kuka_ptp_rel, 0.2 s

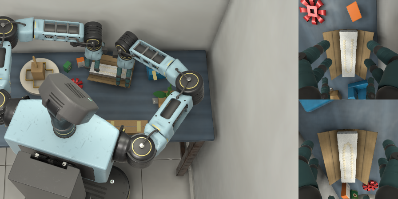R joints 89 25 -106 93 -92 74 62, 469 -70 854, 0 0 -100, -99 -11 0, 112, tips 19 -66 131, 19 66 131, -19 66 131, -19 -66 131. L joints 85 26 -97 97 -96 81 78, 455 54 879, 1 0 -100, 99 11 1, 61, tips 19 39 131, 19 -39 131, -19 -39 130, -19 39 131. Torso joints 684. Base. Camera -336 -277 2667, 36 4 -93, 29 -96 7

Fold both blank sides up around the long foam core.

R: PTP_REL {A1 -0.01, A2 -0.03, A3 0.01, A4 -0.05, A5 0.01, A6 0.01, A7 -0.02}
L: GRIP(61.7)
